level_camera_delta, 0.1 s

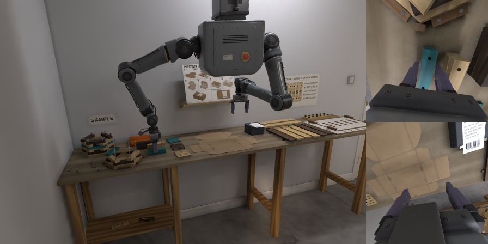R 395 390 1561, 0 100 0, 99 0 15, 94. L -216 585 1387, 0 100 0, -25 0 97, 42. Base. Camera 620, -1 28 96, 100 5 0

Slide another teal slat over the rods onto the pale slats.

L500501500500500500481 B500500500
